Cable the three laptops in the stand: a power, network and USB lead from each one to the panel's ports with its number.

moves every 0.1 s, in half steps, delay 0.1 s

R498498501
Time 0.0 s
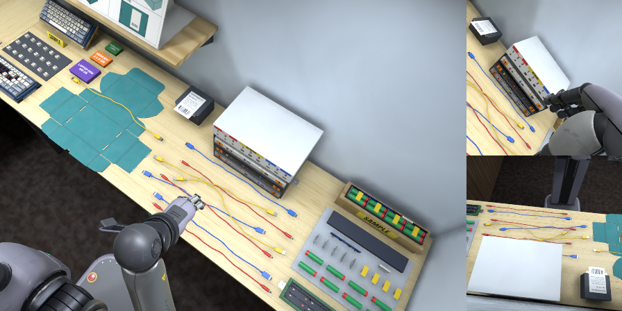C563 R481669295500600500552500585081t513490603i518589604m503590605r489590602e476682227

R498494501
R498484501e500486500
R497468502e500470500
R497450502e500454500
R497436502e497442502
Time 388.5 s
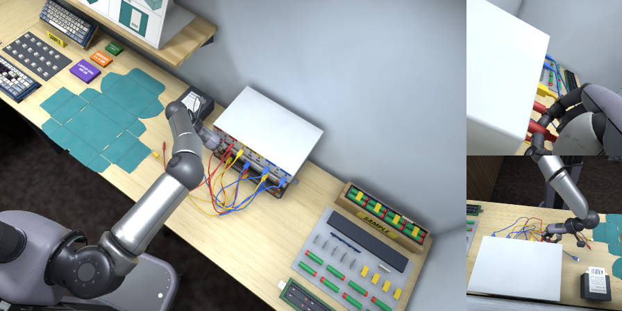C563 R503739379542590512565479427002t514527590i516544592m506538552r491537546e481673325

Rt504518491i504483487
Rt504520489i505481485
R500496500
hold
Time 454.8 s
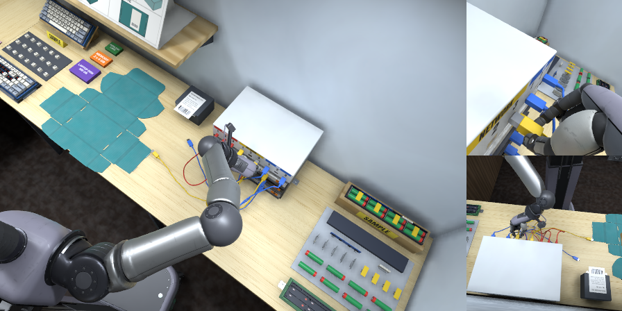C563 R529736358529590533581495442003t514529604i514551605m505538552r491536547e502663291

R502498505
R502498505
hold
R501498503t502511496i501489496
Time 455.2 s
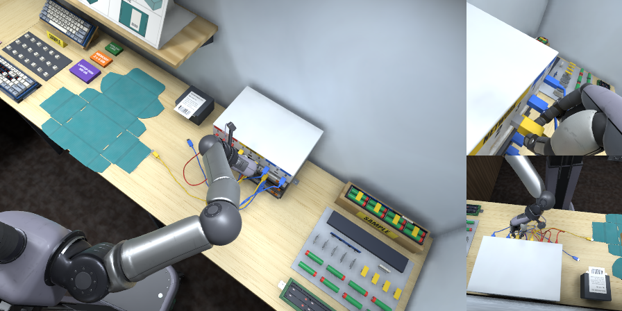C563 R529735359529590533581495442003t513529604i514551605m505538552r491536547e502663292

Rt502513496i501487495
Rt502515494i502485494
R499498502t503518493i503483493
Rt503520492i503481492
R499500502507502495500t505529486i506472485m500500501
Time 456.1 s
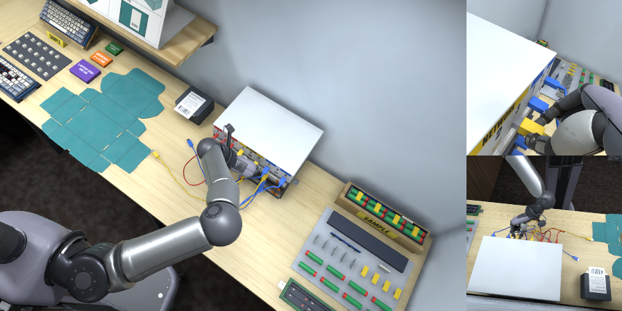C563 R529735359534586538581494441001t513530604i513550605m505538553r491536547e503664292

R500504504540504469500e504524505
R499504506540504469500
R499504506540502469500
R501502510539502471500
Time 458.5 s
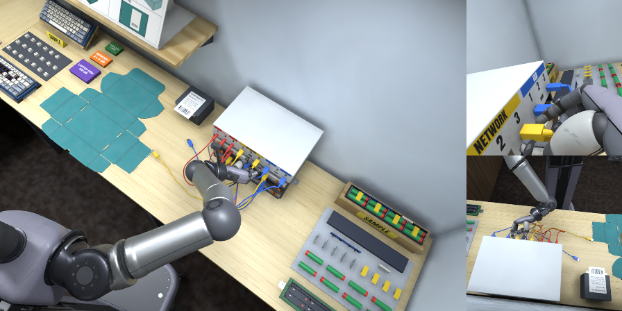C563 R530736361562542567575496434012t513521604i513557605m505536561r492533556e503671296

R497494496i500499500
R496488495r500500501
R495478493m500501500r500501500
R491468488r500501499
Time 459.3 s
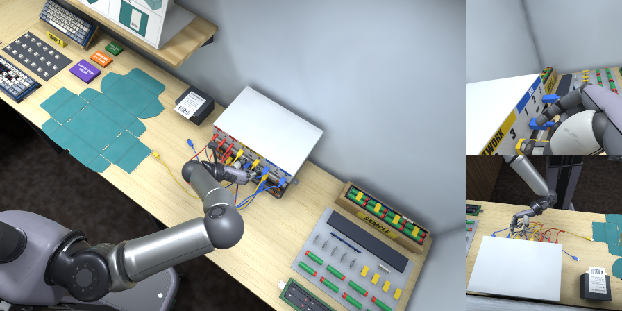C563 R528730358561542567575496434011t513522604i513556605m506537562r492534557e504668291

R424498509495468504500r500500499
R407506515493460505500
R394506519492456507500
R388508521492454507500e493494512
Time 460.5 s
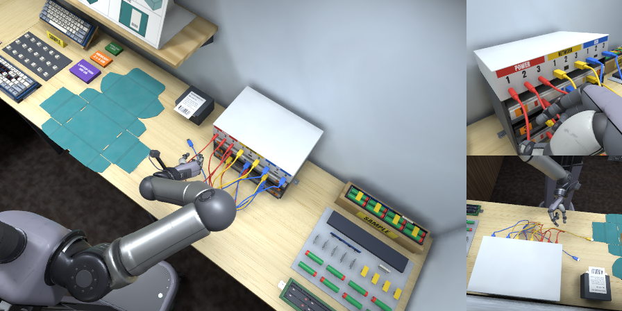C563 R480735367503556583600497498014t513521604i513558605m506537562r492534555e499664299

R408550529488452500500
R415556531488452498500
R421564532488452498500
R425570532488452498500
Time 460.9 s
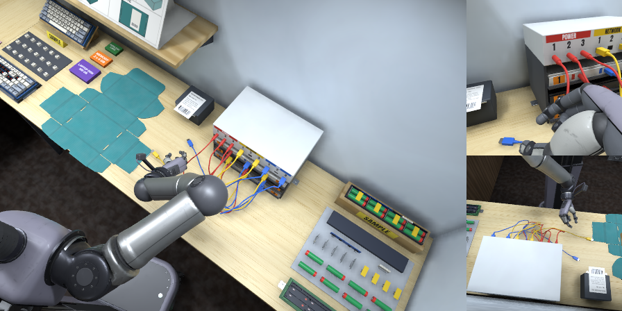C563 R462745372478562575596498529014t513521604i513558605m506537562r492534555e495666308

R430578532489452499500
R434584532490454497500
R441588532489454494500
R447590530489456494500
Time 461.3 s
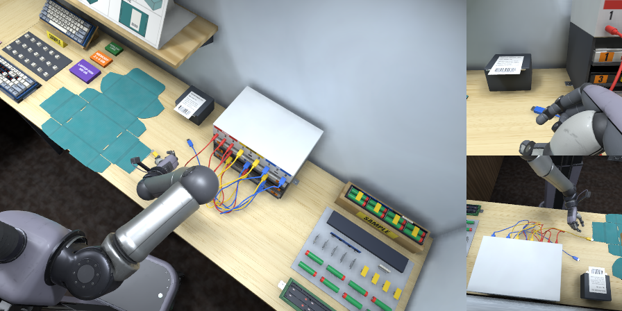C563 R451756377462566565586499551014t513521604i513558605m506537562r492534555e490672316

R458580527491462495500
R468566521493470496500
R479542513
R488520505498490499500
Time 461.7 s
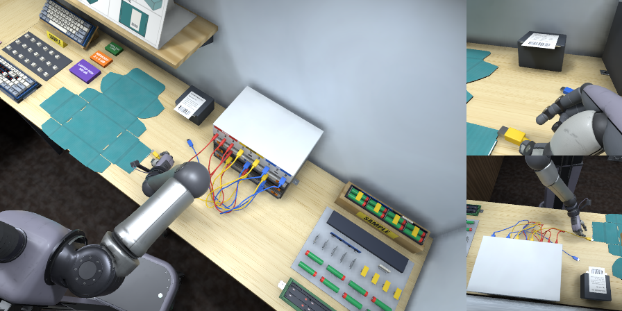C563 R443771382450571550571500570014t513521604i513558605m506537562r492534555e484680322

hold
hold
R500498500
hold
R497502510501502498500
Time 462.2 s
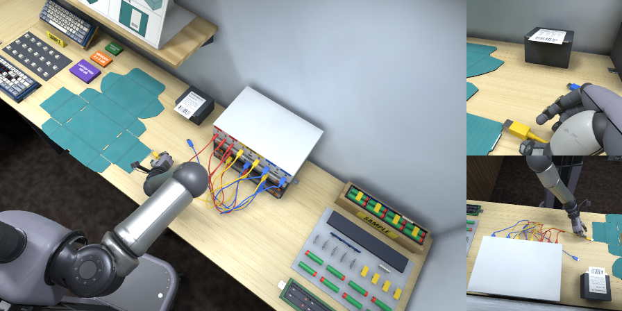C563 R442773382449571548569501572014t513521604i513558605m506537562r492534555e484682323

R492510523501504498500
R490516531500504500500
R489520528500504500500
R491520520
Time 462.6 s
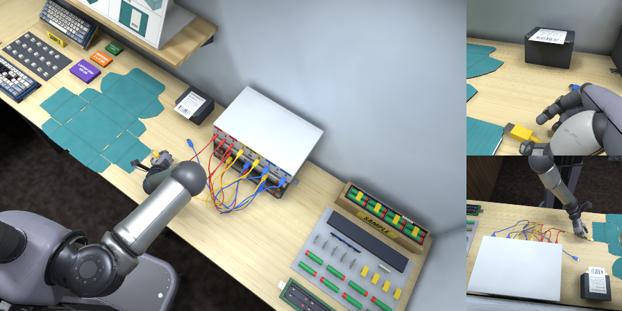C563 R442774384450571549570500571014t513521604i513558605m506537562r492534555e482683325

R494518511
R497518505
R497518501
R497516501
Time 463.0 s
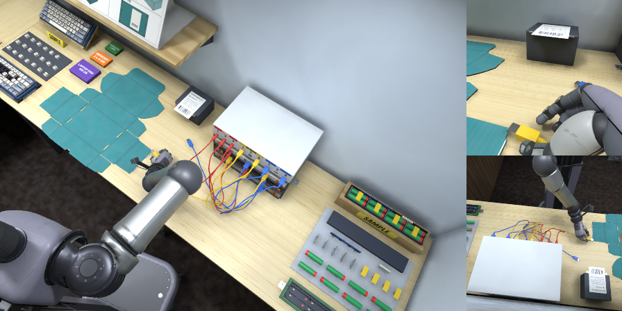C563 R441778388451571550571500570014t513521604i513558605m506537562r492534555e479686326

hold
hold
hold
Rt500504500i500496500
hold
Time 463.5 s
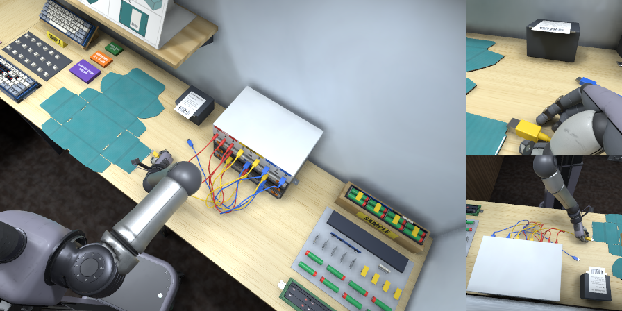C563 R441780388451571550571500570014t513521604i513558605m506537562r492534555e479688327

Rt499504500i500495500
Rt499504500i500495500
Rt499504500i500495500
Ri500495500
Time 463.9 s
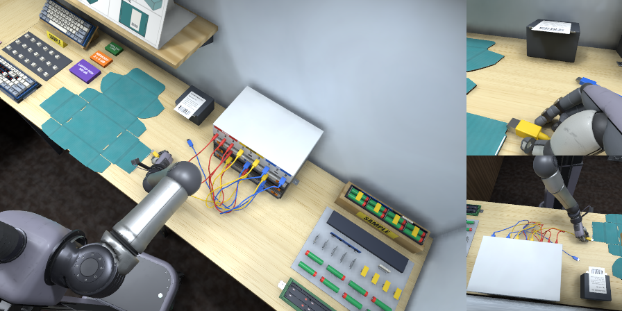C563 R441780388451571550571500570008t513525604i513553605m506537562r492534555e479688327

Rt500504500i501494500
Rt500504499i501495499
Rt500513496i502487495m500500498r500500498
Rt502521491i504480490m500500497
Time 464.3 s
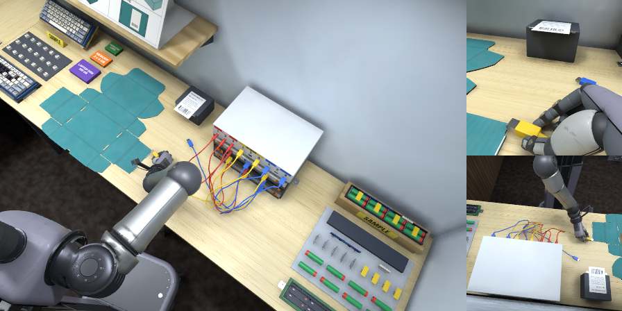C563 R441780388451571550571500570005t513526605i513550606m506537562r492534555e479688326

Rt501516494i503486494r500500497
Rt500509497i501492497m500500497
R500498500m500500497r500500498
R498492499i501491497r500500498
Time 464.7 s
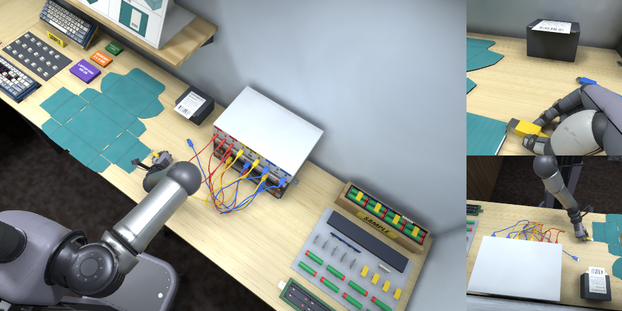C563 R441780388451571550571500570003t514528604i514549605m506537559r492534553e479688326

R498482499m500500497r500500498
R498468499
R496458495500504500500m500500498r500500498
R493456487500514500500m500500498r500500498
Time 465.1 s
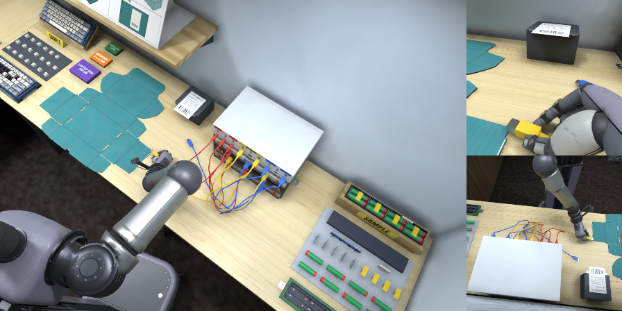C563 R441778388451571550571500570003t513527604i513550605m506537556r492534551e479686326

R488460480500526500500e499480502
R485462469500536500500
R483464461500544500500m500501498r500501499
R487462454500546500500
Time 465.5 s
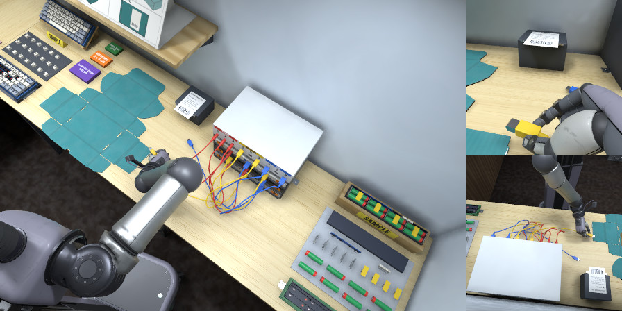C563 R440772386455571554577500563003t513527604i514550605m506537554r492534549e479682326

R490462451500548500500t501510497i501490496r500501499
R498462449498548499500t502512496i502487495r500501499
R505460446498550499500t502515495i502485494
R513460443499550497500t502517494i503484493r500501499
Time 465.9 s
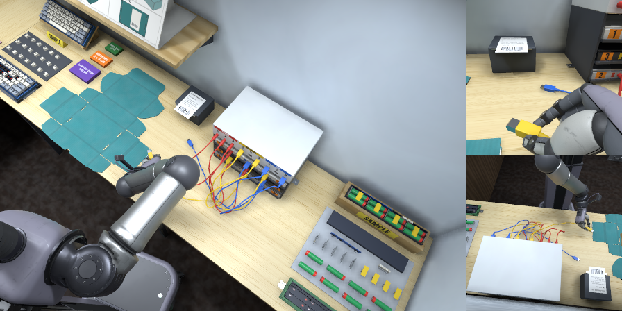C563 R439765378473571565593501537004t513527604i513549605m506538552r492535548e478682328

R519460440501550498500t502519493i503482492
R530458437501548498500t502521492i504480491
R541458434500548500500
R555456430500548500500t503520492e529488480
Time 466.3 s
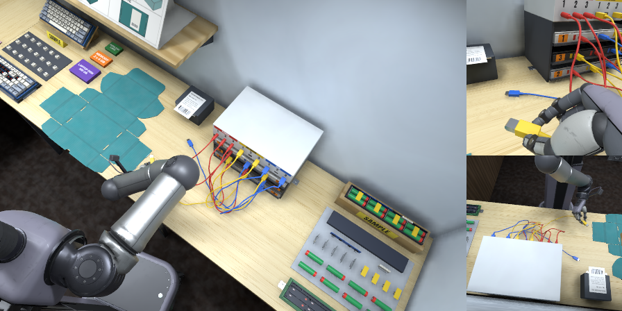C563 R443758368493571570600500509003t513528604i515549605m506538552r492536547e478682327

R568456426500548500500e525460480
R582456426500548500500e521432479
R595456427501546498500e519412474
R607458431501544498500e530412457
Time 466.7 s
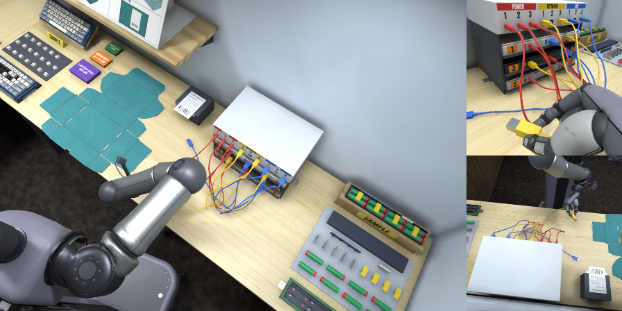C563 R454751356512572569598501482003t513528604i513549605m506538552r492536547e482677324

R614460437500540500500e548426433
R621462446500536500500
R624464457498530499500
R628466470498526499500t502514495i502486495
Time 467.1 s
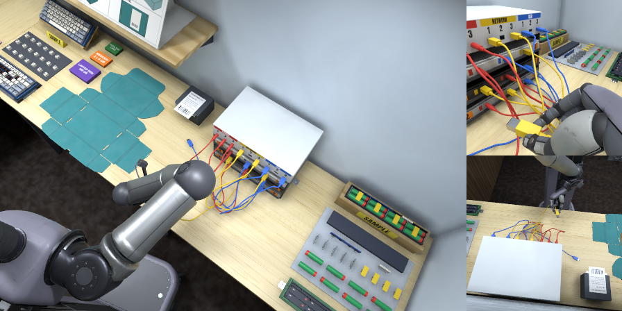C563 R471745347526571565593501462003t513528604i513549605m506538552r492536547e490664314

R630468485498522499500t502512496i502488496
R630468505500520500500t501508497i501491497
R626470524500516500500t501509497i502490496
R617472549501512498500t501512496i502487495
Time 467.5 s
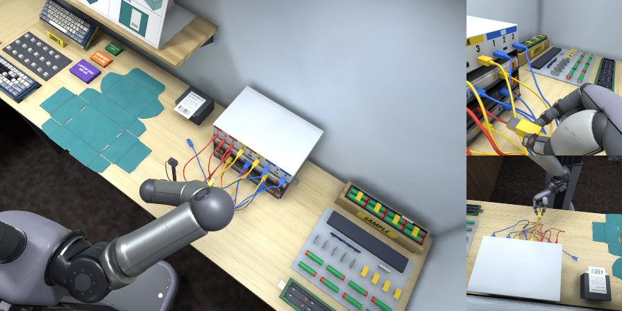C563 R496739342536572559585500448003t514528604i513550605m506538552r492536547e499657296

R602474568501508498500t501514495i502485494
R579478573t501517494i503484493
R553484566500502500500t502519493i504482492
R529490543t502521492i504480491
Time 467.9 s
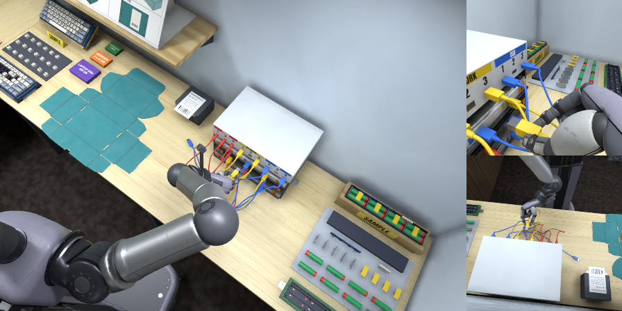C563 R514735351540571557582500443003t514528604i513549605m506538552r492536547e500655291

R513494521t501517493i503483493
Rt501511497i502489497
Rt500508497i501492497
Rt500508498i501491497
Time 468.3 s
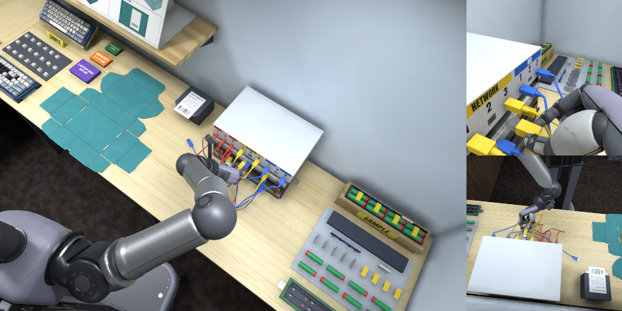C563 R518734357540572557582500442003t514528604i513550605m506538552r492536547e499655293

hold
R499502506499500497500
R506506515496500495500
R509508521494502494500
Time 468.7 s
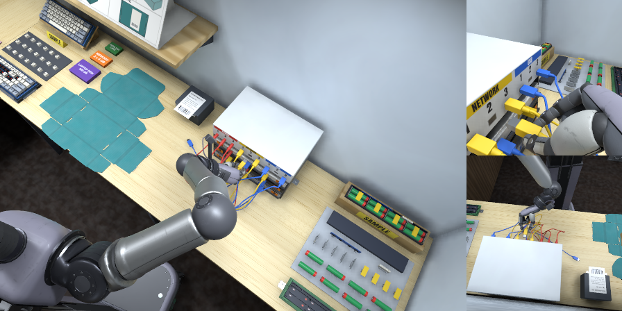C563 R518734357540571557582500442004t514527604i513550605m506538552r492536547e499655293

R509508521494502494500
R508504518
R508500514
R506498510
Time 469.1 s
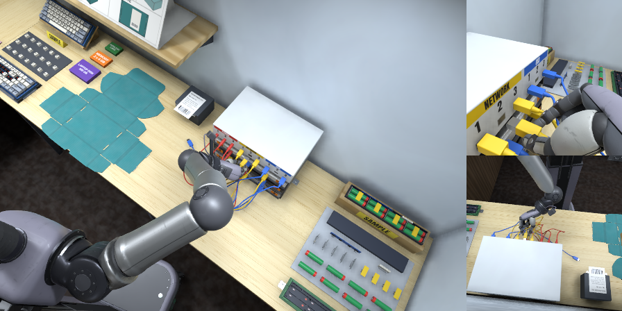C563 R520735360543572555581496442004t514527604i513550605m506538552r492536547e497656298

hold
hold
hold
hold
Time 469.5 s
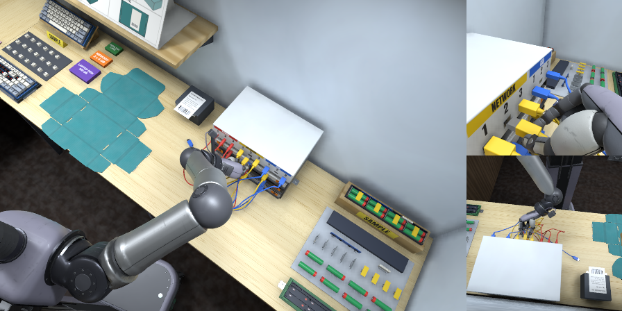C563 R521736362543572555581496442004t514527604i513550605m506538552r492536547e497656299

R499498502
R501500503
R502500505
R502498505
R502498505
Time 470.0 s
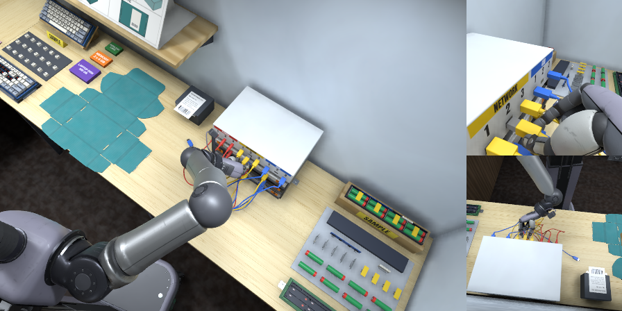C563 R522736362543572555581496442004t514527604i513550605m506538552r492536547e497657299

hold
R502498505
hold
hold
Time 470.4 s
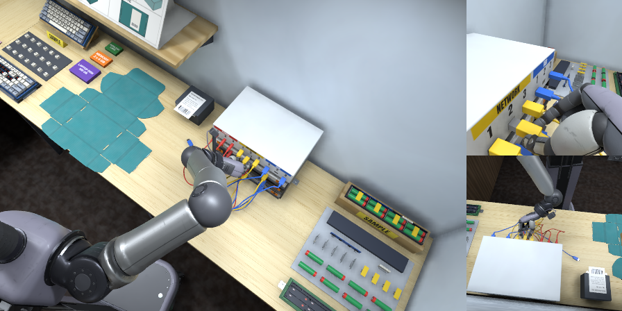C563 R522736363543572554581496442004t513528604i513550605m506538552r492536547e497657300

Rt501511496i502488496
Rt501513495i502486495
Rt502516495i503484494
Rt502517494i503482493
Rt502519493i504480491
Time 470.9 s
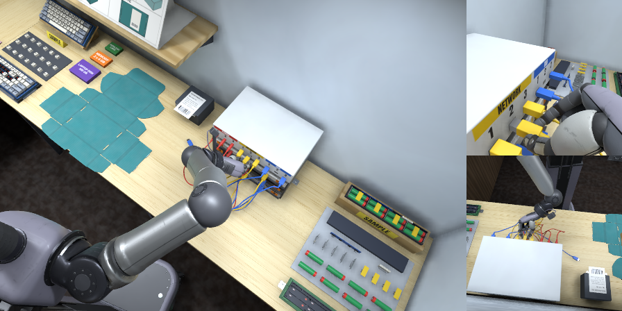C563 R522736363543572554581496442003t513528604i513550605m506538552r492536547e497657300

R501500503506500497500t504528486i506471484
R501502503517500489500t504531483i507469481
R500504504528500481500t504532483i507468481
R501504507535500478500
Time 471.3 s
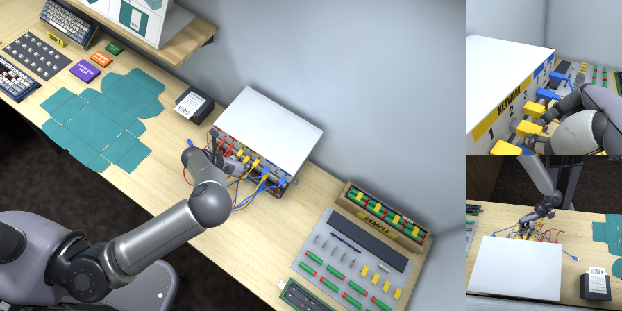C563 R522736363544571556581496442002t513529604i513549605m506538552r492536547e497657300

R501504510539500476500t505531483i507467480
R503504511539502476500
R502504513532502479500
R506502517521502487500
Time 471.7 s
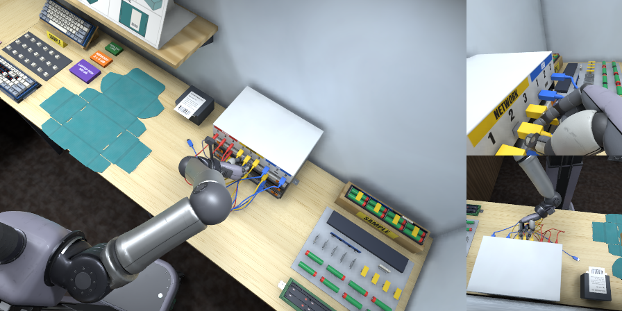C563 R523736364553551568580498440002t512530603i513550605m506538552r492536547e497661303

R508500523511504492500t505532483i507466480
R511498526
R511498529
R512502527501502498500
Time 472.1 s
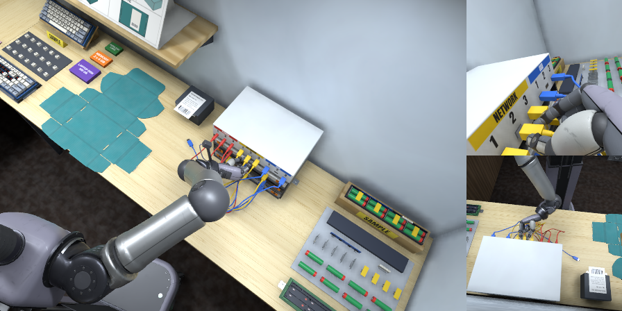C563 R523736364556542571579498438001t511531603i513550605m506538552r492536547e496664305

R508500523501502498500
hold
R509502521
hold
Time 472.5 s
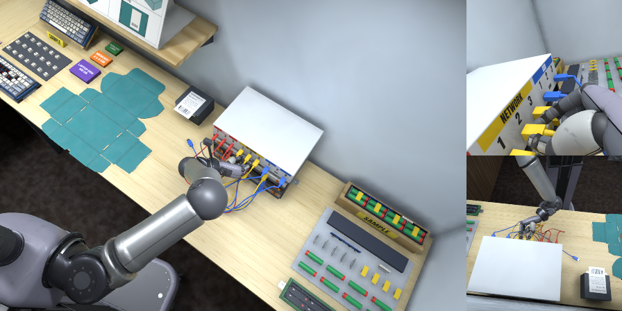C563 R524736366558541570578498437001t510531603i513551606m506538552r492536546e495665307

hold
R503502506
R497500494
R498500492t506523490i506473486m500499502r500499502e507498488
R497500494t503506498i501490496m500499503r500498505e509504489
Rt502494501i500504499m500497507r500499506e507506492
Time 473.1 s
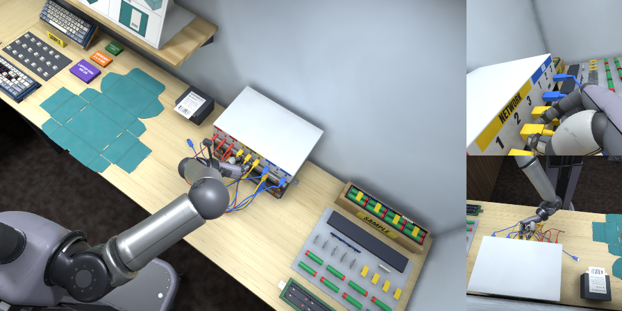C563 R524736365558541571578498437001t511530603i513551606m506538553r492536547e496664306

Rt502493501i500506500m500499508r500499508
Rt502492501i500506500
Rt501493501r500499506
Rt501492501i499505501
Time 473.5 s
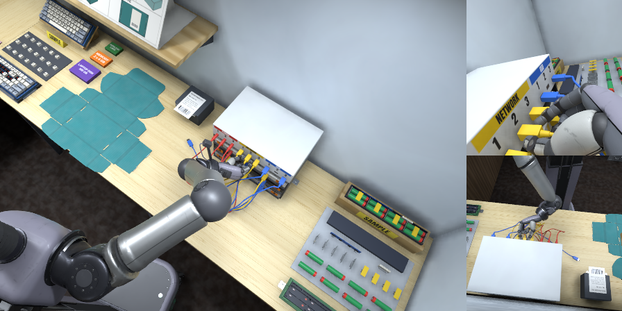C563 R524736365558541571578498437005t512527604i513553605m506536561r492534555e497665305

R499498502i499505501m499500501
R498494499t501492501
R496488498t501492501i499505500
R494478494t500492501r500501500
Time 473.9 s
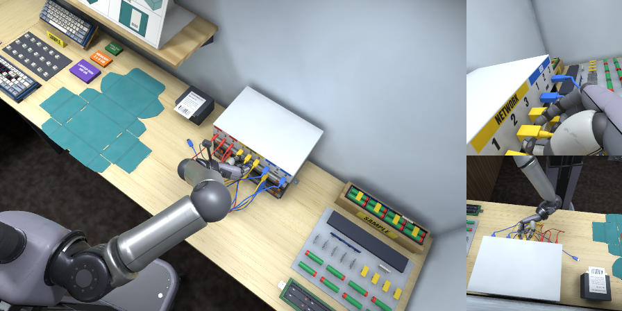C563 R523735364558541571578498437008t513525604i513555605m505536562r492533558e497665304

R492470489r500500499
R486462481t499498500i500499500r500500498
R478458479500498500500i500501500r500500498
R463466493497492501500t499502500i500500501
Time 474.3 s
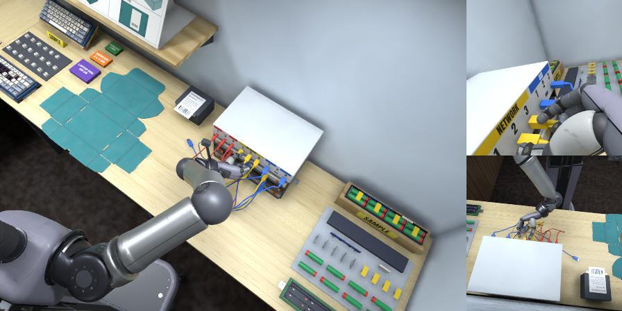C563 R523732363558541571578498437017t514518605i512559605m505536562r492534557e498662302

R444478515495482504500i500501500
R421488539493470505500
R404494554490462506500i500499500
R394500565487458507500
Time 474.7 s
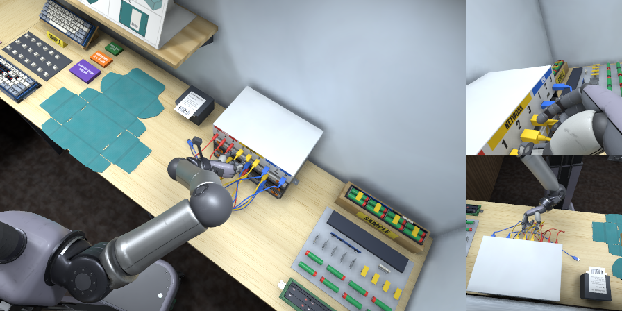C563 R515727364551543574583498444016t513519605i513559605m505536562r492534556e497658301

R389504569487456507500
R391514570487454507500
R392522571488454505500
R399532572486454504500
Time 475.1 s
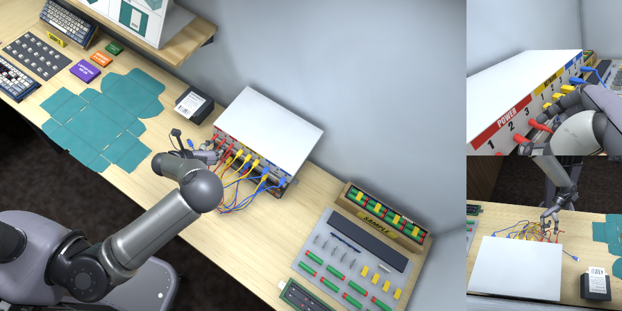C563 R499728374533549581593498463016t513519605i513559606m505536562r492534556e491656308

R404542570486454504500
R415552567485454503500
R426562560486454501500
R440574551486454501500
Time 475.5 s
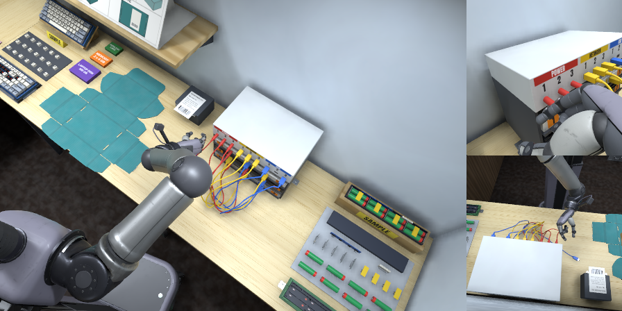C563 R480735388507557582600499492016t513519605i513559606m505536562r492534556e485658316

R454586541487454499500
R471596532487454499500
R486602522486454497500
R501606510486454497500
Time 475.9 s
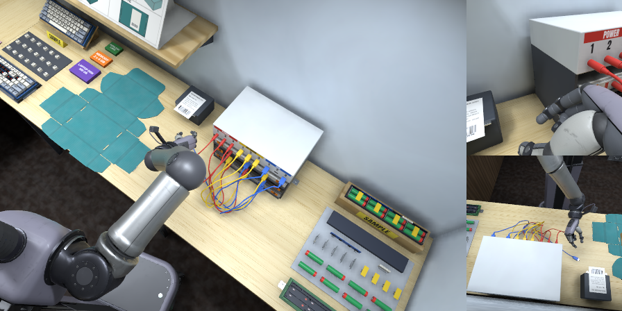C563 R471749396486564576598499519016t513519605i513559606m505536562r492534556e482665322

R513604501486456497500
R520594493489464496500
R521576491492472498500
R514548492495482497500
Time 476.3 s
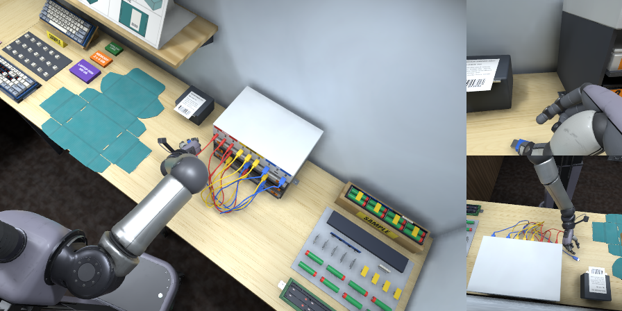C563 R471767397469570565590500543016t513519605i513559606m505536562r492534556e484676323

hold
hold
hold
R498498499
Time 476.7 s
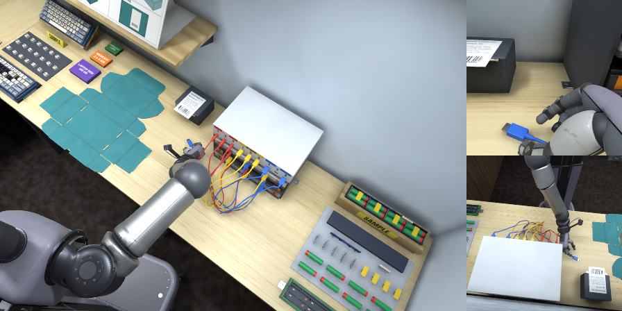C563 R473773395465571561587500550016t513519605i513559606m505536562r492534556e485680322

hold
R498502508
R496510523
R496516532
R497520530
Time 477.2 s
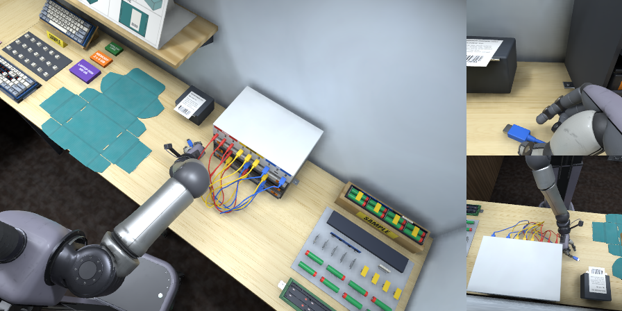C563 R473774397465571561587500550016t513519605i513559606m505536562r492534556e484681323

R497520521
R498520512
R497518505
R497518501
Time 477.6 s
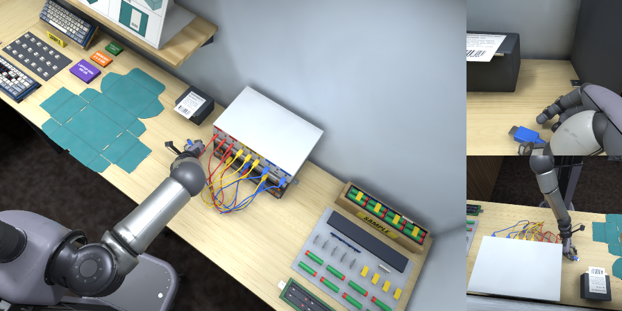C563 R473778401465571561587500550016t513519605i513559606m505536562r492534556e481685325

R498514499
hold
hold
Ri500500499
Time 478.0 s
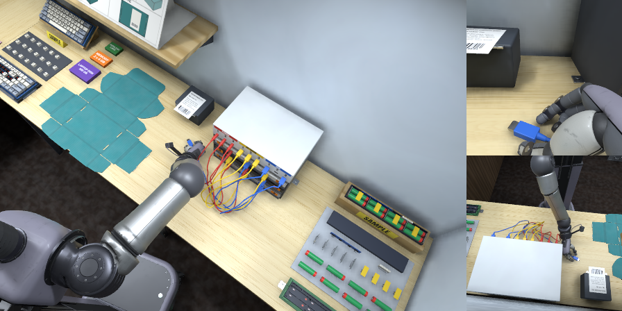C563 R473780401465571561587500550015t513519605i513559606m505536562r492534556e481687325

Rt499500499
hold
Rt499505499i500496500
Rt499504500
hold
Rt499503500i500496500
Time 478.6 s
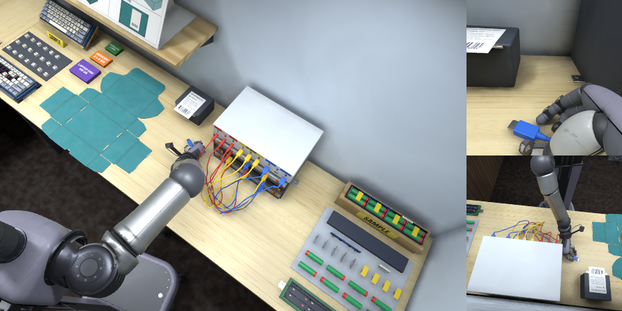C563 R473780401465571561587500550012t513522604i513557605m505536562r492534556e481687325

R497500501t499504500i500496500
Ri500495500
Rt499504500i500495500
Rt499504500i500495500
